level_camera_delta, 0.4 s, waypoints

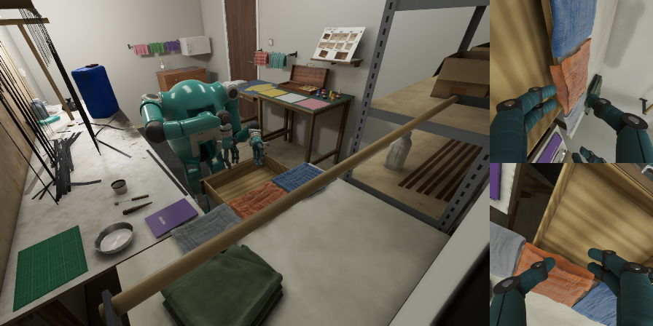R -96 604 932, 11 98 -17, 35 12 93, 47, tips 0 -32 146, 12 32 147, -12 31 147. L 51 642 1000, 11 48 -87, 22 -87 -45, 43, tips 0 31 146, 12 -30 147, -12 -29 147. Base. Camera 1554, -3 54 84, 100 5 0

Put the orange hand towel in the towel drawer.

R524513479503518498499t500500500i500500500m500500500 L519490434541522480501t500500500i500500500m500499500 B500500500
